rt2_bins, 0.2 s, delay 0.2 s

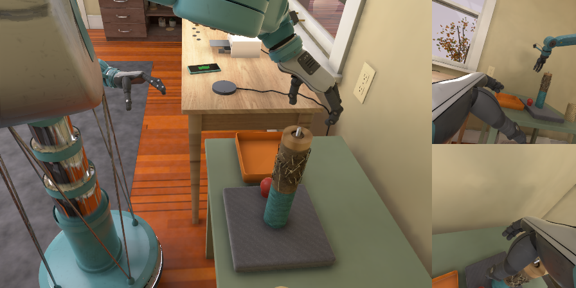R 517 -377 317, 26 8 -96, 30 -95 0, 78, tips 15 0 125, 21 93 126, 4 93 125. L 273 66 156, 5 -93 -36, -93 9 -36, 96, tips 15 12 123, 21 -106 124, 4 -106 125. Base. Camera 57 -758 674, 39 66 -64, 88 -48 4

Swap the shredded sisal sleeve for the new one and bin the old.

0 99 114 143 131 119 112 48 128 128 128 128 128 128 128 128 128 128 128 128 128 128 128 0 128 128 128 128 128 128 128 128 128 128 128 128
